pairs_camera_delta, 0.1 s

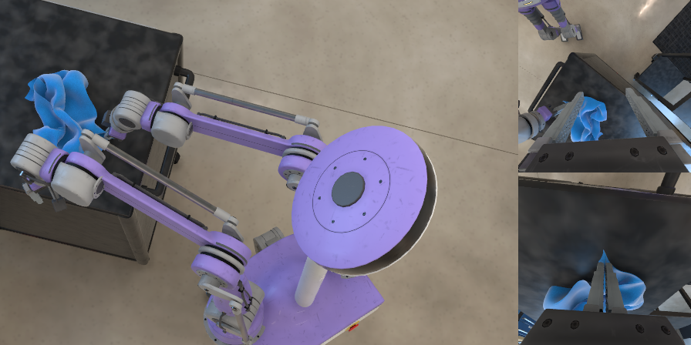R -392 -102 1780, -43 18 88, -22 93 -29, 3. L -453 37 1530, -11 28 95, -84 49 -24, 80. Camera 2676, 10 -28 -95

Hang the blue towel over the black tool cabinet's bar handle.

R: position x=-1 y=+0 z=+4 rotation rx=-0.4 ry=-0.1 rz=+0.0 grip=+2 | L: position x=-1 y=+0 z=+0
